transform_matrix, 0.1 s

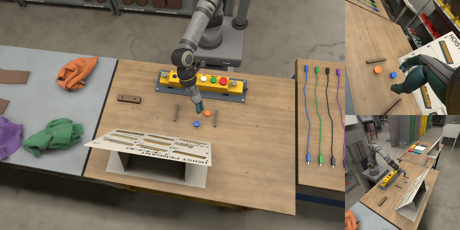R 526 -10 110, -2 1 -100, 87 49 -1, 45, tips 13 10 104, 20 68 105, 6 68 105. Base. Camera 956 25 1035, -37 -12 -92, -16 98 -7
matrix: -0.487 0.873 -0.017 0.526 0.873 0.487 0.006 -0.010 0.014 -0.012 -1.000 0.110; gripper: 0.045; thumb: 0.013 0.010 0.104; index: 0.020 0.068 0.105; middle: 0.006 0.068 0.105
base: 0.000 0.000 0.000

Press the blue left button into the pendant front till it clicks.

matrix: -0.486 0.874 0.000 0.573 0.874 0.486 0.005 -0.001 0.004 0.003 -1.000 0.062; thumb: 0.013 0.011 0.104; index: 0.020 0.069 0.105
base: 0.000 0.000 0.001
